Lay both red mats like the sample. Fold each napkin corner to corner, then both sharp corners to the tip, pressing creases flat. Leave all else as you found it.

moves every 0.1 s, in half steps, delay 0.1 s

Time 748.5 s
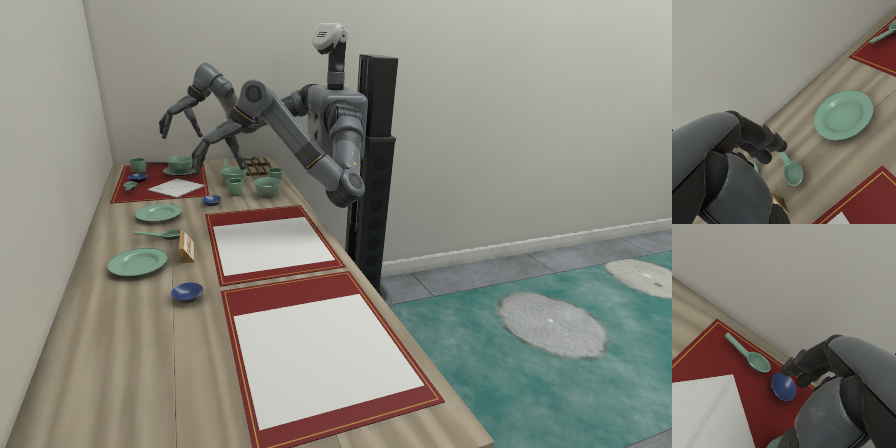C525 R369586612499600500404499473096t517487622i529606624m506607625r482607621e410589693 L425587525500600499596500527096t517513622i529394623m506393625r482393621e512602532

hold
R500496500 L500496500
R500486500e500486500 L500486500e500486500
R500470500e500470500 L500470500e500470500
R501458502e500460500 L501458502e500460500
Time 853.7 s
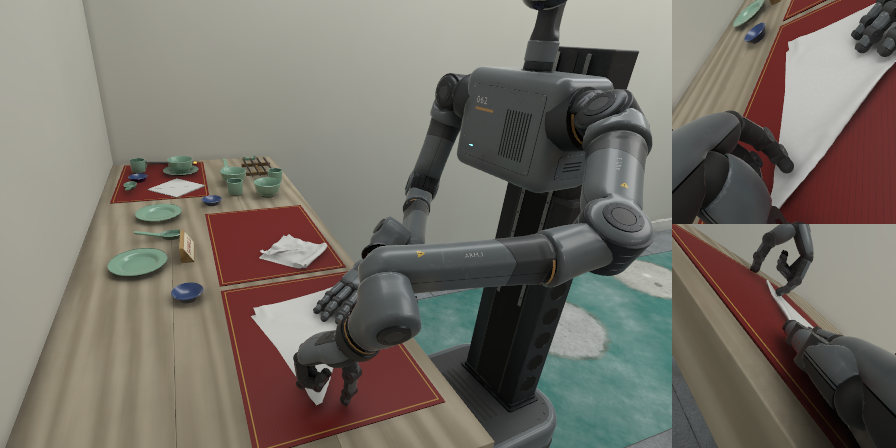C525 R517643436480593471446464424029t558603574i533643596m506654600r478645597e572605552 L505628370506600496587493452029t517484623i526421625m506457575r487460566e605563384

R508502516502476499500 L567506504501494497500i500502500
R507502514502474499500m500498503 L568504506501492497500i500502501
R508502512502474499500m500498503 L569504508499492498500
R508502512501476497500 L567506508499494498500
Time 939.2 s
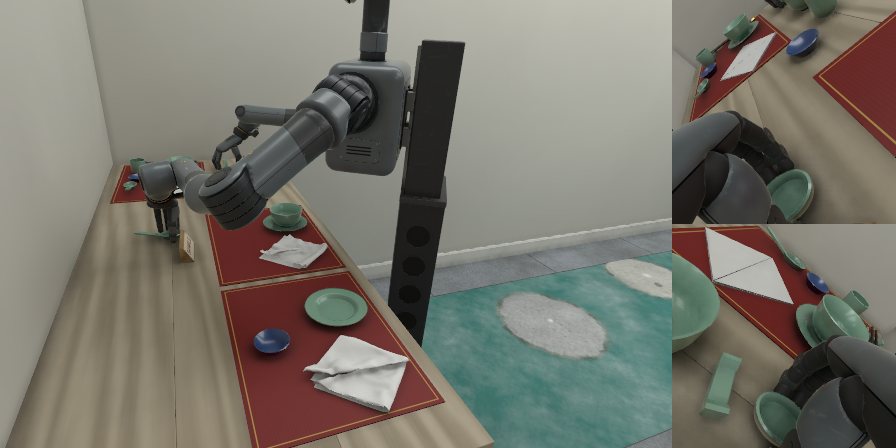C525 R396628652500600499408500461043t517515624i526574625m506575625r485575621e496569626 L394629504499600499536500407040t517481623i526424625m506425625r485426621e459566416

Rt500502500r500496500 Lt500497499i500501499m500500499r500503500
Rt500503499i500499499m500499499r500495500 Lt501493499i500502499m500501499
Rt500506498i500496499m500497499 Lt500489498i500505499m500504499r500502500
R499500498t501509498i500495499 Lt500491499r500502500
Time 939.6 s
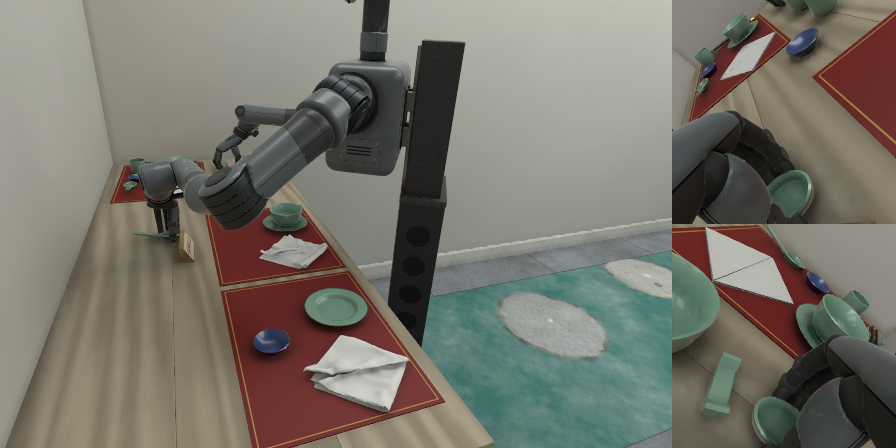C525 R396628652500600499408500461037t517518624i526571624m506572624r486568621e496569626 L394629504499600499536499407036t517479623i526427624m506426624r485430621e459566416

R499490498 L500490500i500505500m500505500
R498480501t501509499i500494499m500495499r500498500 L500480500t501492499m500505499r500502500
R500474500t501505500i500496500 L500472500i500505499m500506499
R502474499 L500474500t501494499i500503499m500505499
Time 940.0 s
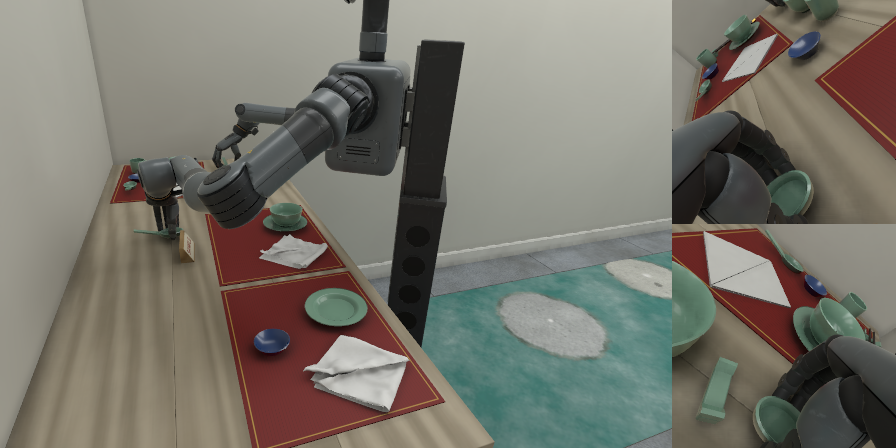C525 R396626652500600499408500460034t517519623i526570624m506571624r486565621e497569626 L394627504500600499536499407034t517478623i526428625m506426625r486432621e459565415

R502484499m500497500 L500484500m500504499
R501494502t500507499
hold
hold
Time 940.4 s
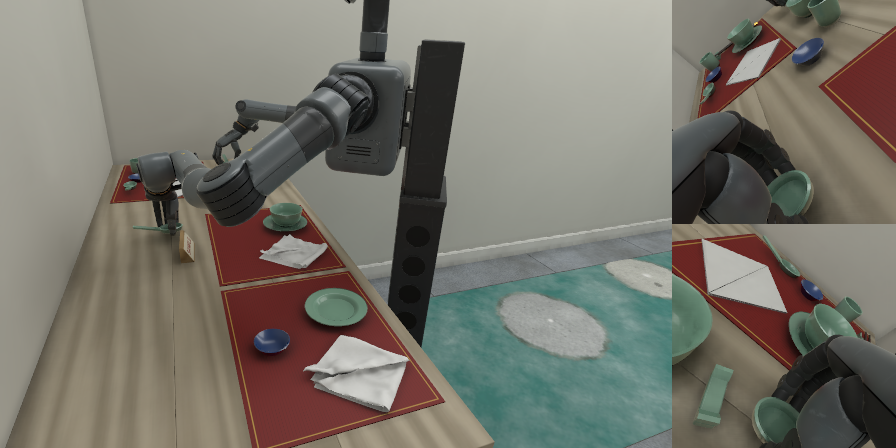C525 R396623652500600499408500460035t517519624i526569625m506571625r486565621e498569627 L394624504499600499536499407035t517478623i526428624m506427625r486433621e459564414

R500482500 L500488500
R501460497500498500500 L500474500500498500500
R505436484500494500500 L498466496500494500500
R514428466500486500500 L499464494500490500500
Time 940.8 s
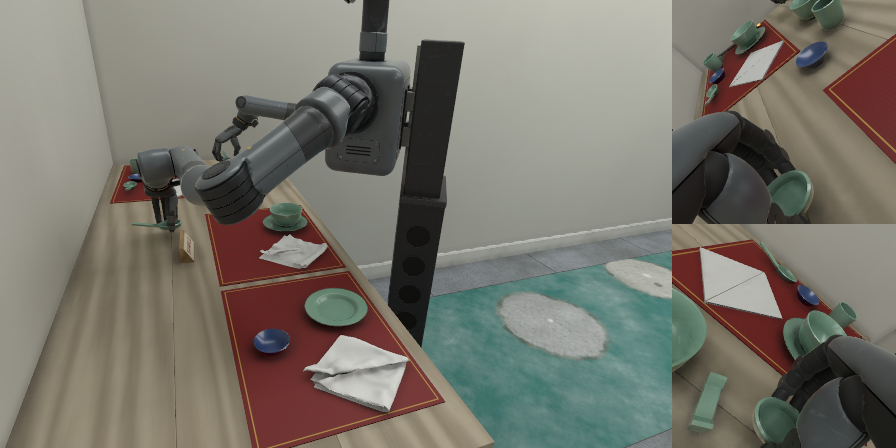C525 R396618652500600499409500459035t517519624i526569625m506571625r486565621e498567628 L394621504500600499537499407035t517478623i526428624m506427625r486433621e459563414

R526448437500476500500 L499464489500484500500
R533480411500466500500t501508499i500496499m500496499 L499466485500478500500
R539498400500462500500t501509499i500495499e539512507 L496474484500476500500
R540500397500460500500t501510499 L495482482500474500500
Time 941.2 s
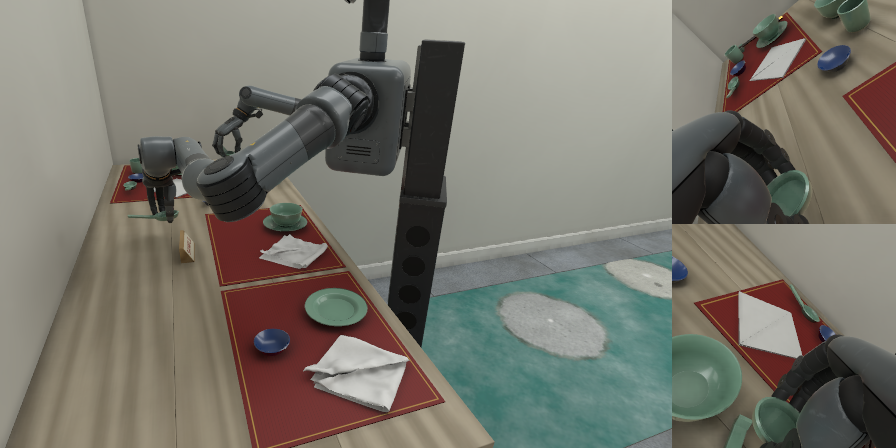C525 R402609637499600500418500442035t517519624i526569625m506571625r486565621e505568631 L393613501499600499549500413034t517478623i526428624m506427625r486433621e460560411

R540500397499460498500t501512498i499493498m500494498r500498500 L497488481500474500500
R540498397499460498500 L497490481500474500500
R539498400500462500500 L496492484500474500500t500493499i500503500m500504499
R537500405497464499500 L497492486500476500500m500505499r500501500
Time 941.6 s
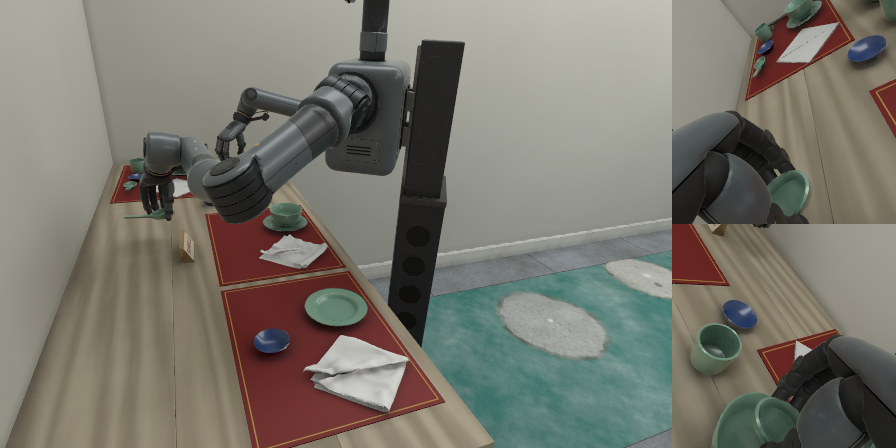C525 R412608615500600501438501421034t517519624i525568624m506570625r486564621e512570632 L393611497500600499565500424034t517478623i526428624m506427625r486433621e464560409

R527502426497472499500 L498492487500478500500t500492499
R518500451499482498500 L496492488500482500500
R508500476500490500500t501510499i500495500m500495499 L498496492500490500500
R503500492t501508499i500496500m500496499
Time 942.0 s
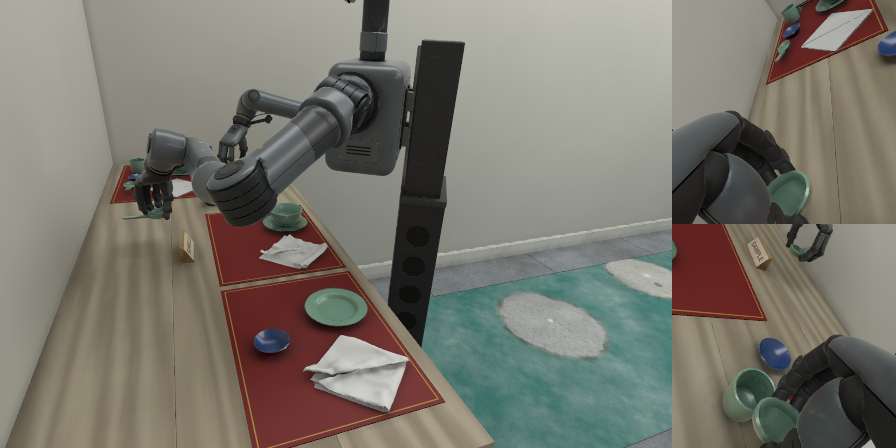C525 R417608601500600501454501411034t517519624i525568624m506570625r486563621e513572631 L392609494500600499576500435034t517478623i526428625m506427625r486433621e466560408

hold
Rt501509499
hold
Li500504500 B500500505
Lt501491498 B500500513
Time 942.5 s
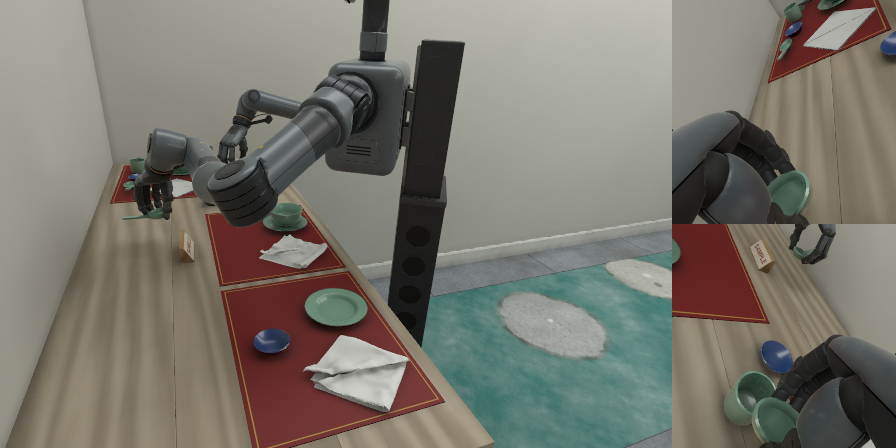C525 R418609601500600501454500411034t517518624i525569625m506570625r486563621e513572631 L392609494500600499576500435034t517478623i526428625m506427625r486433621e466560407

L500500500i500504499 B500500524
R499498498 B500500533
L500500496 B500500542
B500500550
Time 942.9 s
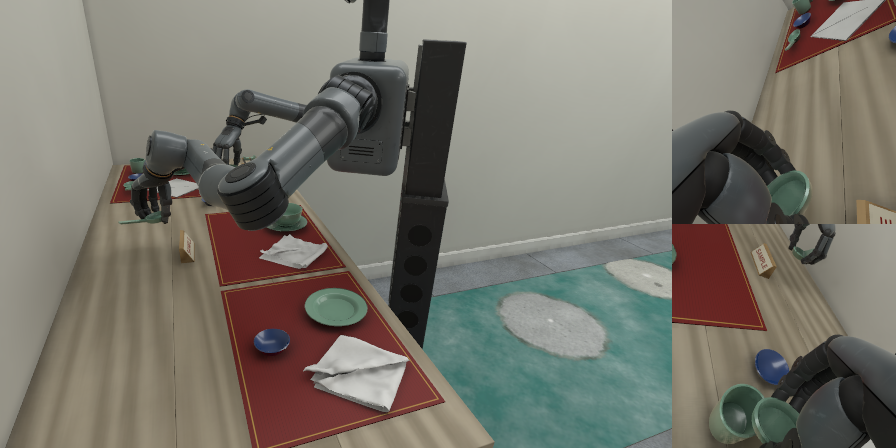C525 R412609594500600500460500408034t517518624i525569625m506570625r486563621e506572629 L393609486500600499580500440034t517478623i526429625m506427625r486433621e472560403

R499500498 B500500557
B500500562
B500500568
B500500573
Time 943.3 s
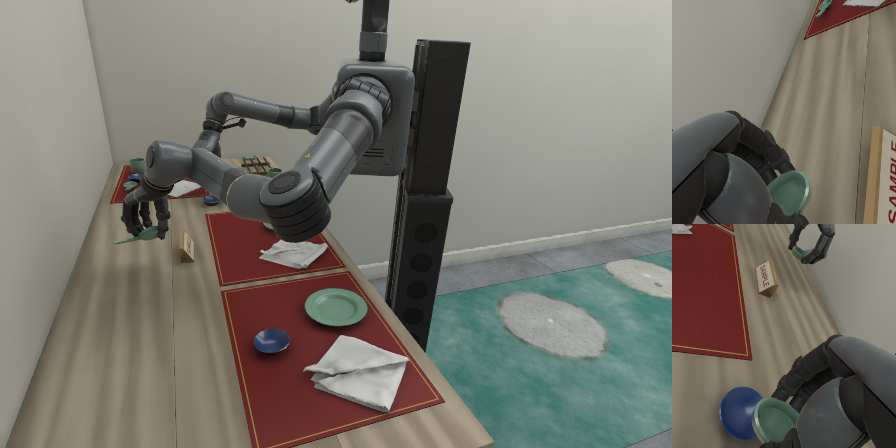C525 R401609572500600500475500403034t517518624i525569625m506570625r486563621e487572623 L400609463500600499589500454034t517478623i526429624m506427625r486433621e491560394

R501500497 L502500499 B500500578
B500500580
B500500582
B500500583
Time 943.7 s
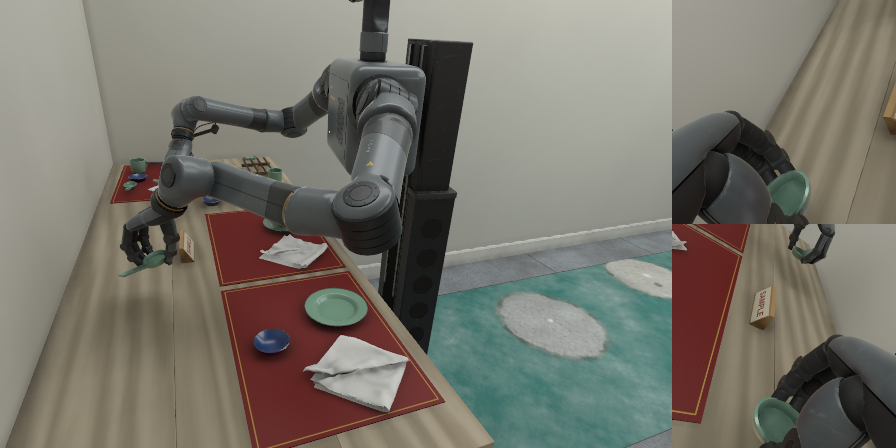C525 R391609540500600500498500400034t517518624i525569625m506570625r486563621e464572609 L415609433500600499597500475034t517478623i526429624m506427625r486433621e519560387

B500500583
B500500581
B500500578
B500500573
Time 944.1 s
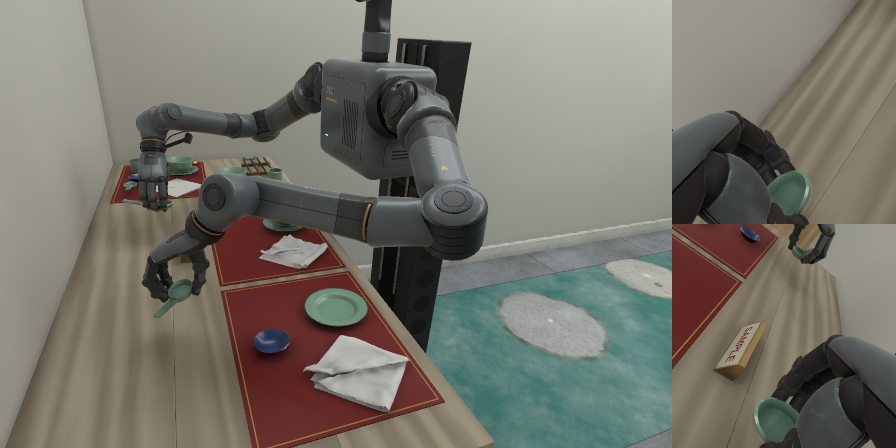C525 R389609504499600500522501403034t517518624i525569625m506570625r486563621e442572589 L438609406500600499600500499034t517478623i526429624m506427625r486433621e551560387

B500500568
B500500563
R499498503 B500500556
B500500548
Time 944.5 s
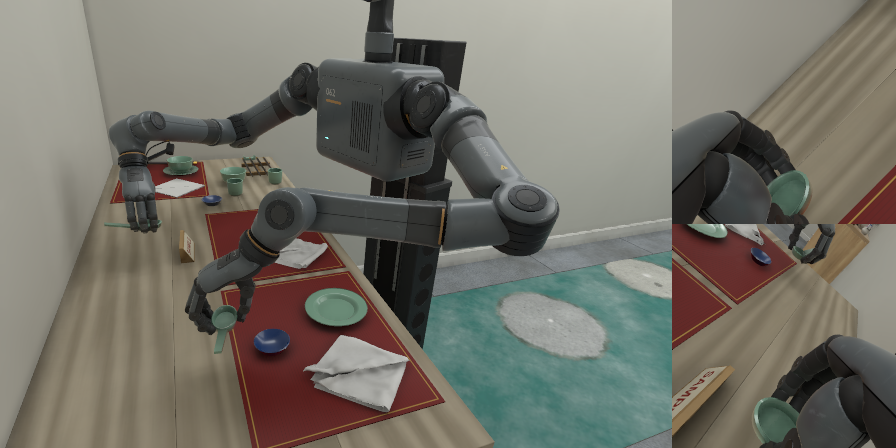C525 R394609473499600500542501409034t517518624i525569625m506570625r486563621e429572568 L462609388500600499598500520034t517478623i526429624m506427625r486433621e576560393

B500500540
L498498501 B500500531
R499500503 B500500522
L498500501 B500500513
